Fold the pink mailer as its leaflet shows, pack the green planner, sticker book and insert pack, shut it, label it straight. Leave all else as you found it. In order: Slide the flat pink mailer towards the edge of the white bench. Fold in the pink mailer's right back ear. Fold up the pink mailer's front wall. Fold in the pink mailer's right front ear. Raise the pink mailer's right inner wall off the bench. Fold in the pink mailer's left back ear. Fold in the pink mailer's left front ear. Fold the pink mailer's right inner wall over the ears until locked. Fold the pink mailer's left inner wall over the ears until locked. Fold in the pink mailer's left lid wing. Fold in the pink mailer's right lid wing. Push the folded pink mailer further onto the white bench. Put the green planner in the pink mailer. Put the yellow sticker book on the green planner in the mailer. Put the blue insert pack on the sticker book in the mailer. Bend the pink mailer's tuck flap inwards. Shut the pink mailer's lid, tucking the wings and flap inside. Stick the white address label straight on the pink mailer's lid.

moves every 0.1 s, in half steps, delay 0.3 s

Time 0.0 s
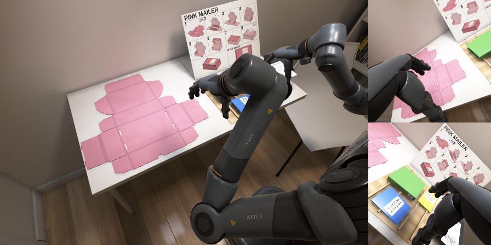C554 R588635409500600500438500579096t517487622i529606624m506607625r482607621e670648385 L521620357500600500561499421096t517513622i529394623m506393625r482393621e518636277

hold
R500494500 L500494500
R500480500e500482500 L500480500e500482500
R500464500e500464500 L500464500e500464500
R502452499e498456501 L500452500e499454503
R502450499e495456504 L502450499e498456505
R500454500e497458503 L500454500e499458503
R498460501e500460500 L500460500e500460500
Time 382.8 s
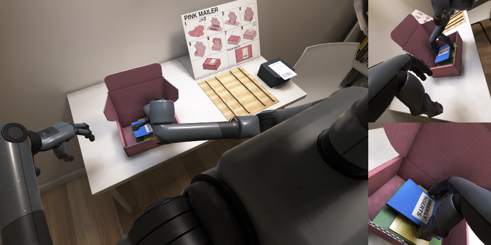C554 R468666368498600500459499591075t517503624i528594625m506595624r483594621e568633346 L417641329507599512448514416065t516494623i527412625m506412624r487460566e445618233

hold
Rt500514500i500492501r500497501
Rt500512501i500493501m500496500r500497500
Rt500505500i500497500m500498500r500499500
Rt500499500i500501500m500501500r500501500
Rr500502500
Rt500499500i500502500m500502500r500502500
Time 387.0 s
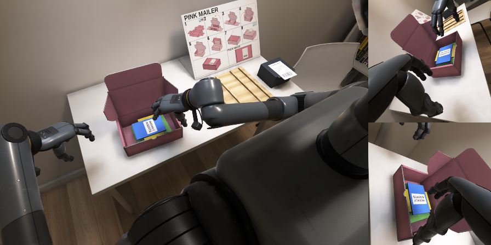C554 R487646359493598516405489528093t517492623i529602625m506602625r483601621e598628361 L417641329507599512448514416065t516494623i527412625m506412624r487460566e445618233

Rt500511500i499490500m500490500r501490500 L523468512500482500500t500489500i499509500m500510500
Rt500512500i499489500m500488500r501488500 L537452519500474500500t500487500i499511500m500512500
Rt500511500i499490500m500488500r501489500 L545440524500468500500t500489500i499511500m500512500
R503502503504494498500t500512500i499490500m500488500r501488500 L549432527500464500500t500491500i499511500m500510500
R506504508507484497500t500512500i499490500m500488500r501488500 L549434527500464500500t501495499i500504499m500503499r500500499
R508506514510474498500t500505500i499490500m500495500r500495500e524474525 L549436527500464500500t500502500i500502500m500501500r500500501
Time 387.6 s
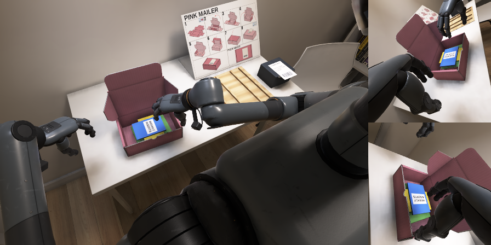C554 R487646359493599516405489528074t517502624i528592625m506593625r483592621e598628361 L421635331506599513458514410048t516485624i527420625m506421624r487460566e446618231

R512508517512468497500t500503500i500496500m500495500r500496500 L548436529501464497500t500498500i500502500m500502500
R513510516513466494500t500502500i500497500 L550438535501466497500t501492499i500506499m500504499r500500499
R512510517513466494500m500498500 L553442542500468500500t500499500i500502500m500501500r500500499
R512512519514466496500t500501500m500499500 L559452555500470500500t500497500i500502500m500501500
R512512519514466496500t500502500i500497500m500499500 L563460569500472500500t501490498i500505499m500505499r500500498e458472584
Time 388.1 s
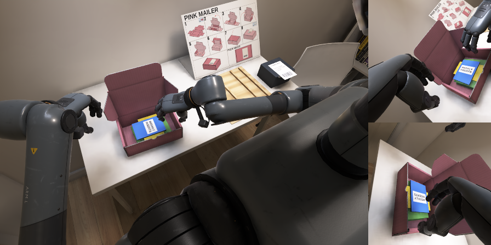C554 R489647362492597522401490510048t517514624i526578625m506580625r485580621e602624365 L434617339501599514490514401033t517479623i526429625m506429624r487460567e444616232

R512510517513466494500t500501500i500500499 L563464575500474500500t500499500i500501500m500500501r500500501e463472601
R512512519513466494500 L565466579501474497500t500503501i500498501e471472613
R511518515511470495500i500501500 L558470579501476497500i500496501e484474618
R508528509507478497500m500501500 L551476582502478499500
R504542505504488498500 L537488591502482499500
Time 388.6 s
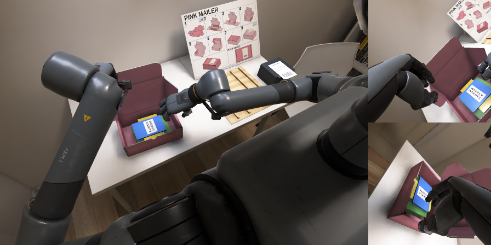C554 R492650367489594531403496477043t517516624i526576625m506577625r485578621e608615372 L450604355497599513517513402018t518469622i525435624m506434623r487460565e433608252

R501552502 L522500595500486500500
R500546500 L512504582500490500500
R500534500 L507504560502492499500
R499518498 L503502531
R501506497
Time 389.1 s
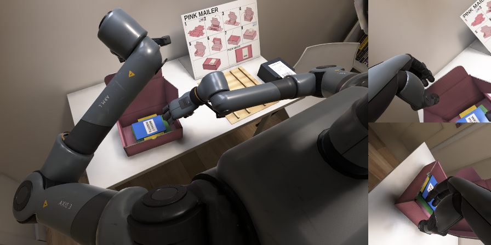C554 R494659370485593534408500461044t517516624i526577625m506577625r485578621e611612373 L462599379495599512536513408027t517475624i526431625m506431625r487460567e433601283

hold
hold
hold
hold
L498502501
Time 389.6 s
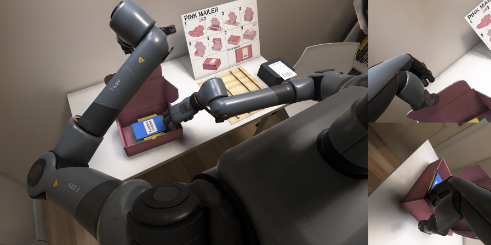C554 R494664370485593534408500461044t517516624i526577625m506577625r485578621e611614371 L463600387495599512540514409027t517475624i526431625m506431625r487460567e436600290

hold
hold
hold
Rt500505500i499494500m500495500r500495500 L502514499500502500500t500497500i500501500m500501500
L504530498501504502500t500493499i500503499m500503499r500500499
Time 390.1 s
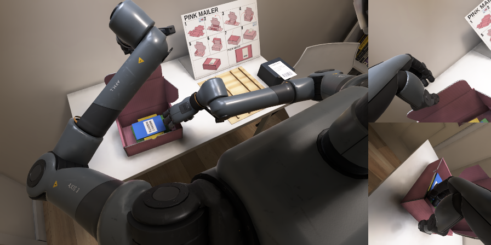C554 R494664370485593534408500461044t517516624i526577625m506577625r485578621e611614371 L462600387495599513539514409027t517475624i526431625m506431625r487460567e436601289

Rt500505500i499494500m500495500r500495500 L504540498t500497500i500501500m500501500r500499500
Rt500505500i499494500m500495500r500495500 L502540499500502500500t499500500i500502500m500502500r500500501
Ri499494500m500495500r500495500 L502534499t500502500r500500501
Rt500504500i499494500m500495500r500494500 L500524500i500501500
Rt500505500i499494500m500495500r501494500 Lt500501500
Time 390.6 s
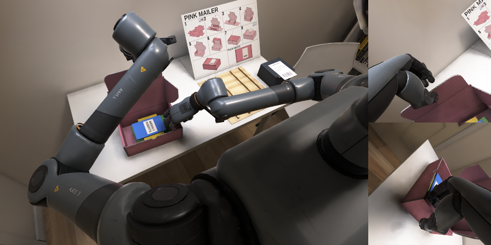C554 R494664370485593534408500461033t517521624i526570625m506572625r485572621e611614371 L463607387494599513538514408021t517471623i525433624m506433624r487459566e436603287

Rt499505500i499494500m500495500r500494500 L500502500
Rt499505500i499493500m500495500r501494500
Rt500505500i499493500m500495500r501494500
Rt500506500i500497500m500494500r501494500
R500500500t500506500i500499499m500494500r501494500
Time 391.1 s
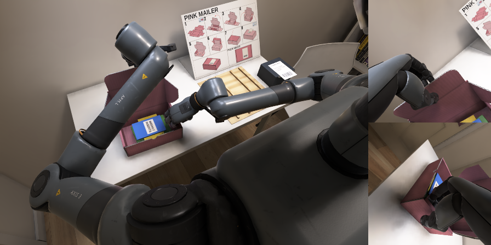C554 R494664370485593534408500461018t517528624i525561625m506564625r486563621e611614371 L463611387494599513537514408022t517472624i525434625m506434625r487460567e436605285

Rt500506500m500494500r501494500
Rt500502499i500498499m500499499r500498499 Lt500497500i500503500m500503500
Rt501513496i499490498m500497498r500496498 Lt500495500i500505500m500505500
Rt503525490i499484495m500494496r500494498 Lm500505500
Rt504532485i498481492m500491496r500494498 Lt500495500i500505500m500505500
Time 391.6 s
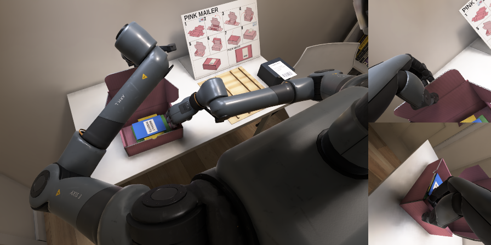C554 R494664370485593534408500461007t517534625i524558625m506557626r487557622e611614371 L463611387494599513537514408022t517472624i525434625m506434625r487460567e436605285

Rm500491496 Lt500496500i500505500m500505500
Rt505532485i498481491m500491496r501493497 Lt500496500i500505500m500505500
Lt500496500i499506500m500505500
Lt500496500i499506500m500505500
Lt500495500m500505500
